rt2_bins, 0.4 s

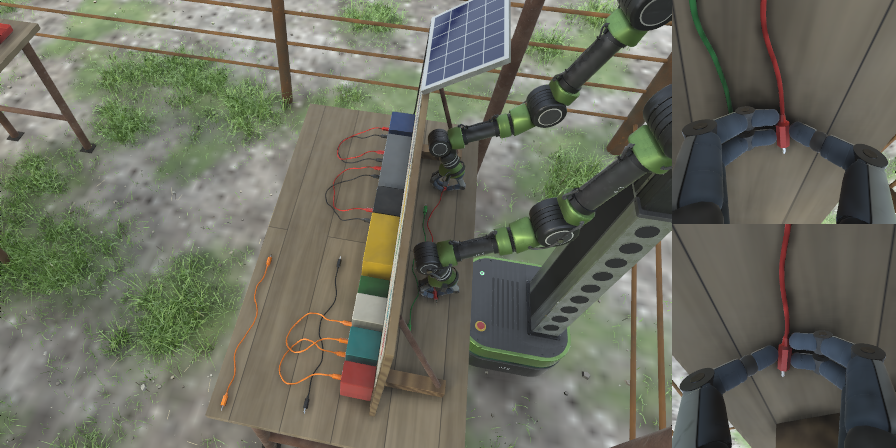R 439 -123 840, 3 -1 -100, 99 -15 3, 11, tips 0 -14 128, 12 14 131, -12 13 131. L 440 318 840, 4 0 -100, -99 -13 -4, 10, tips 0 14 128, 12 -13 131, -12 -14 130. Base. Camera 629 1043 2248, 11 -55 -83, -98 -19 0

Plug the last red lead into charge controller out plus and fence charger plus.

0 128 128 128 128 128 128 255 128 131 125 128 124 126 128 124 126 128 128 128 128 128 128 255 128 123 124 128 133 126 128 132 126 128 128 128
